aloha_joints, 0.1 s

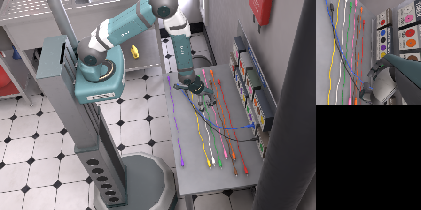R joints 5 54 123 -25 -54, 493 -57 180, 3 -49 -87, 75 58 -30, 9, tips 17 30 107, 18 64 108, 7 44 74. Torso joints 900. Camera 324 -976 1359, -4 64 -76, 99 -9 -13
[0.088, 0.940, 2.146, -0.444, -0.942, 0.09, 0.017, 0.030, 0.107, 0.018, 0.064, 0.108, 0.007, 0.044, 0.074, 0.900]

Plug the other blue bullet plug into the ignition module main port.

[-0.026, 1.003, 2.194, -0.594, -0.659, 0.09, 0.017, 0.030, 0.107, 0.018, 0.064, 0.108, 0.007, 0.044, 0.074, 0.900]
